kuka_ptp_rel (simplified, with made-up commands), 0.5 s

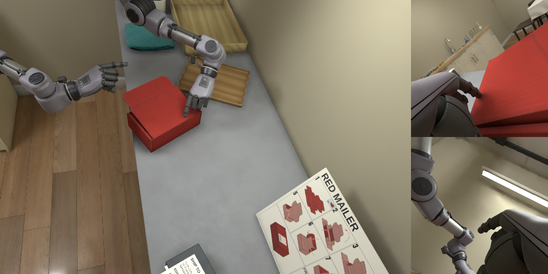R joints -26 -3 122 96 -57 -85, 341 -13 223, 46 77 -45, 31 34 89, 72, tips 15 -12 123, 26 105 124, 5 44 74, -11 40 66, -27 37 60. L joints 31 3 59 54 -84 -84, 562 139 82, 5 -25 -97, -17 95 -26, 69, tips 15 12 123, 25 -100 126, 5 -44 74, -11 -40 66, -27 -38 60. Torso joints 678. Base. Camera 914 -581 986, -21 56 -80, 85 51 12

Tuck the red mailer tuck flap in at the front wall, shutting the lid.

R: PTP_REL {A1 -0.50, A2 -0.71, A3 2.12, A4 -1.66, A5 0.27, A6 1.70}
R: GRIP(71.6)
L: PTP_REL {A1 1.05, A2 0.15, A3 -1.85, A4 0.41, A5 -0.19, A6 -1.20}
L: GRIP(53.9)
